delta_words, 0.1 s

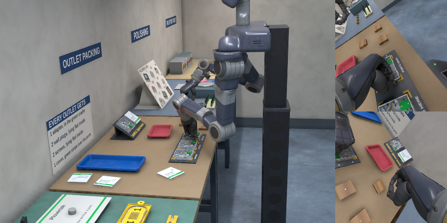R 89 630 2310, 0 100 0, -95 0 -31, 0, tips 17 39 106, 19 51 107, 6 43 69, -10 41 61, -21 40 55. L 110 743 2042, 14 98 -17, -21 -14 -97, 0, tips 18 -37 106, 19 -53 108, 6 -44 64, -10 -42 57, -22 -41 52. Base. Camera 756, -1 28 96, 100 4 0

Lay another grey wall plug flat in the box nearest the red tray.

R right 0t500501499i500498499m500500500r500500500l500500500 L right 0t500503500i500497500r500500500l500500500 B500500500
